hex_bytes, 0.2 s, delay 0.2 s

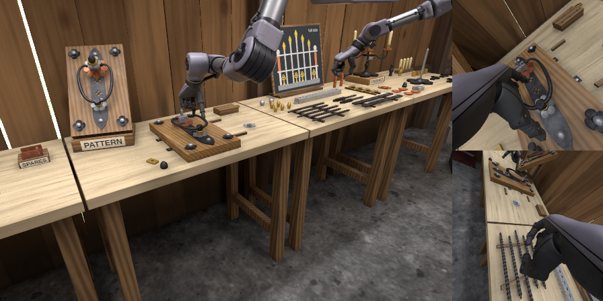R 537 290 1389, 0 100 0, -99 0 12, 7, tips 15 31 109, 22 61 110, 5 44 74, -11 40 66, -27 37 60. L -127 368 1122, 10 99 -11, 51 -15 -85, 71, tips 15 12 123, 26 -104 125, 5 -44 75, -11 -40 66, -27 -38 59. Base. Camera 1323, -1 43 90, 100 3 0

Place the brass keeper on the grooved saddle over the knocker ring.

800800800800800800EF180080080080080080080080080080080080080080080080080080080080080040C800800800800800800800800800800800800800800800891A63800
